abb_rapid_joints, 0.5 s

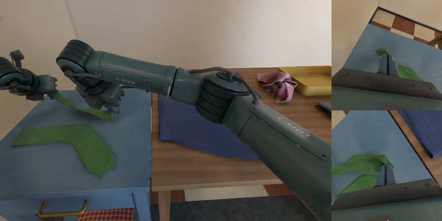R joints 89 -7 -78 64 -121 99 -84, 552 74 897, 39 -14 -91, -48 -88 -7, 3. L joints 110 43 -121 79 -108 38 51, 694 301 901, 74 0 -68, 0 -100 0, 3. Torso joints 264. Base. Camera 115 -16 1205, 78 -15 -61, -18 -98 0
T_ROB_R: MoveAbsJ [88.5,-7.3,-78.0,64.1,-121.4,99.5,-84.0], vmax, fine, tool0;
T_ROB_R: g_MoveTo 3.1;
T_ROB_L: MoveAbsJ [109.7,43.4,-121.4,79.1,-108.1,37.9,50.6], vmax, fine, tool0;
T_ROB_L: g_MoveTo 3.4;
Set_torso [263.6];
Set_base [0.0,0.0,0.0];

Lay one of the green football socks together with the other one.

T_ROB_R: MoveAbsJ [95.6,-4.0,-80.3,75.8,-107.8,102.1,-77.5], vmax, fine, tool0;
T_ROB_R: g_MoveTo 0.2;
T_ROB_L: MoveAbsJ [120.1,51.9,-122.6,93.2,-103.7,51.4,51.5], vmax, fine, tool0;
T_ROB_L: g_MoveTo 5.0;
Set_base [0.1,0.1,0.0];
